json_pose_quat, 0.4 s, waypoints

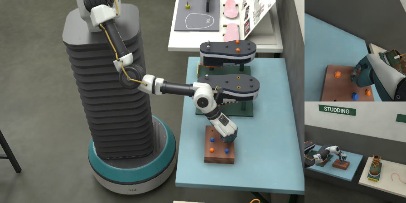R 488 -554 55, 0 0 -100, 79 -61 0, 3, tips 15 34 125, 15 60 126, 6 44 68, -10 40 60, -21 40 55. Base. Camera 264 -1600 1338, -4 71 -70, 100 -2 -8
{"arm": {"position": [0.488, -0.554, 0.055], "rotation": [0.000, 0.897, 0.443, 0.001], "gripper": 0.003, "thumb": [0.015, 0.034, 0.125], "index": [0.015, 0.060, 0.126], "middle": [0.006, 0.044, 0.068], "ring": [-0.010, 0.040, 0.060], "little": [-0.021, 0.040, 0.055]}, "base": [0.000, 0.000, 0.000]}

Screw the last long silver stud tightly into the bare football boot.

{"arm": {"position": [0.488, -0.554, 0.062], "rotation": [0.000, 0.891, 0.454, 0.001], "gripper": 0.000, "thumb": [0.016, 0.047, 0.121], "index": [0.017, 0.047, 0.121], "middle": [0.007, 0.044, 0.064], "ring": [-0.010, 0.041, 0.057], "little": [-0.021, 0.041, 0.052]}}
